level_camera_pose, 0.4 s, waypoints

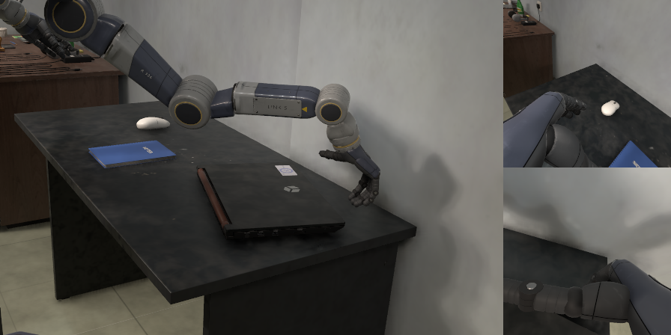R 247 515 1248, -20 98 7, 96 19 20, 46, tips 112 -4 68, 21 57 125, 4 57 125, -13 57 121, -28 70 109. L -504 300 1687, 71 71 -1, 10 -11 -99, 96, tips 15 12 123, 21 -106 124, 4 -106 125, -13 -107 122, -28 -104 102. Camera 582, 2 34 94, 100 -5 0
R562629562480598507596519520046t500500500i500500500m500500500r500500500l500500500 L374575672571571499510489401096t500500500i500500500m500500500r500500500l500500500

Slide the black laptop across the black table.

R558640559480598507597519518038t508508482 L383579665572569495517476404096
